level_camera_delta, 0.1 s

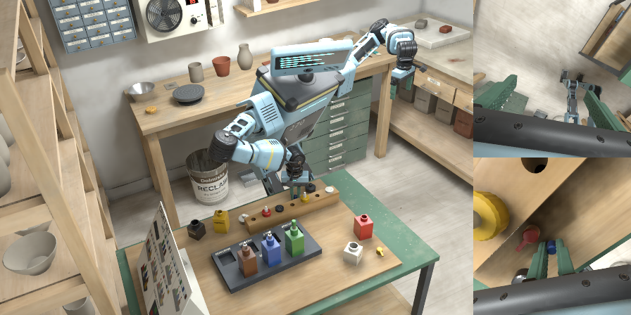R 127 1210 1379, 0 100 0, -99 0 12, 15. L 659 960 1758, 0 100 0, -78 0 -62, 110. Base. Camera 1238, -6 58 81, 99 10 0

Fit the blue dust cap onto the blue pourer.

R500486500500500500486 L500500500 B500500500
